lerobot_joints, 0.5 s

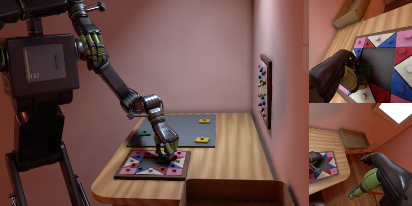R joints 118 6 -81 97 -99 99 -90, 420 76 1197, 0 0 -100, 100 0 0, 96, tips 15 -12 123, 21 106 124, 4 106 125, -13 107 122, -28 104 102. L joints 13 30 -13 100 24 -69 15, 506 284 796, -1 0 -100, -100 4 1, 15, tips 17 -26 107, 17 -68 107, 7 -44 72, -10 -41 63, -22 -40 57. Torso joints 440. Base. Camera 1556 -438 1311, -81 54 -23, 56 83 -6
{"right_j1.pos": 117.6, "right_j2.pos": 5.7, "right_j3.pos": -81.4, "right_j4.pos": 96.7, "right_j5.pos": -98.6, "right_j6.pos": 98.6, "right_j7.pos": -90.4, "right_grip.pos": 100, "right_thumb_x.pos": 14.9, "right_thumb_y.pos": -12.0, "right_thumb_z.pos": 123.1, "right_index_x.pos": 21.1, "right_index_y.pos": 105.6, "right_index_z.pos": 124.2, "right_middle_x.pos": 3.9, "right_middle_y.pos": 106.3, "right_middle_z.pos": 125.3, "right_ring_x.pos": -12.6, "right_ring_y.pos": 106.7, "right_ring_z.pos": 121.6, "right_little_x.pos": -28.2, "right_little_y.pos": 104.3, "right_little_z.pos": 102.2, "left_j1.pos": 13.4, "left_j2.pos": 30.2, "left_j3.pos": -13.2, "left_j4.pos": 99.9, "left_j5.pos": 23.8, "left_j6.pos": -69.3, "left_j7.pos": 14.9, "left_grip.pos": 16, "left_thumb_x.pos": 17.4, "left_thumb_y.pos": -25.6, "left_thumb_z.pos": 106.5, "left_index_x.pos": 17.3, "left_index_y.pos": -67.6, "left_index_z.pos": 107.3, "left_middle_x.pos": 6.7, "left_middle_y.pos": -44.0, "left_middle_z.pos": 72.3, "left_ring_x.pos": -9.6, "left_ring_y.pos": -40.5, "left_ring_z.pos": 63.3, "left_little_x.pos": -21.8, "left_little_y.pos": -39.7, "left_little_z.pos": 56.5, "t1.pos": 440.0, "forward.pos": 0.0, "left.pos": 0.0, "turn_left.pos": 0.0}

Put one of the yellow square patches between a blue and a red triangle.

{"right_j1.pos": 117.6, "right_j2.pos": 5.6, "right_j3.pos": -81.4, "right_j4.pos": 96.6, "right_j5.pos": -98.6, "right_j6.pos": 98.6, "right_j7.pos": -90.4, "right_grip.pos": 100, "right_thumb_x.pos": 14.9, "right_thumb_y.pos": -12.0, "right_thumb_z.pos": 123.1, "right_index_x.pos": 21.1, "right_index_y.pos": 105.6, "right_index_z.pos": 124.3, "right_middle_x.pos": 3.9, "right_middle_y.pos": 106.3, "right_middle_z.pos": 125.3, "right_ring_x.pos": -12.6, "right_ring_y.pos": 106.7, "right_ring_z.pos": 121.6, "right_little_x.pos": -28.2, "right_little_y.pos": 104.3, "right_little_z.pos": 102.2, "left_j1.pos": 11.1, "left_j2.pos": 37.8, "left_j3.pos": -7.1, "left_j4.pos": 102.3, "left_j5.pos": 34.0, "left_j6.pos": -70.0, "left_j7.pos": 9.8, "left_grip.pos": 15, "left_thumb_x.pos": 17.4, "left_thumb_y.pos": -25.7, "left_thumb_z.pos": 106.4, "left_index_x.pos": 17.0, "left_index_y.pos": -67.5, "left_index_z.pos": 107.2, "left_middle_x.pos": 5.7, "left_middle_y.pos": -43.5, "left_middle_z.pos": 74.2, "left_ring_x.pos": -9.7, "left_ring_y.pos": -40.2, "left_ring_z.pos": 65.1, "left_little_x.pos": -21.3, "left_little_y.pos": -39.0, "left_little_z.pos": 59.8, "t1.pos": 440.1, "forward.pos": 0.1, "left.pos": -0.1, "turn_left.pos": 0.0}
